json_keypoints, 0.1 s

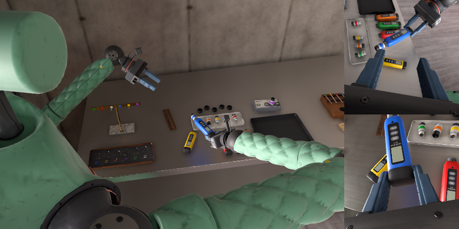R 762 139 130, 21 81 -56, 97 -25 0, 34. L 669 386 344, 41 -72 -57, -87 -49 -1, 48. Camera 29 -465 1085, 49 58 -66, 73 -68 -6
{"right": {"points": [737.1, 42.6, 196.8, 735.7, 146.0, 130.0, 788.4, 132.5, 130.3]}, "left": {"points": [620.1, 472.3, 411.7, 639.3, 369.6, 343.6, 698.9, 403.1, 344.1]}}

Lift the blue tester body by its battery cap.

{"right": {"points": [748.4, 46.1, 218.5, 750.5, 146.3, 151.7, 770.4, 143.9, 151.8]}, "left": {"points": [640.2, 472.1, 386.7, 649.7, 369.0, 317.0, 711.9, 397.3, 317.3]}}
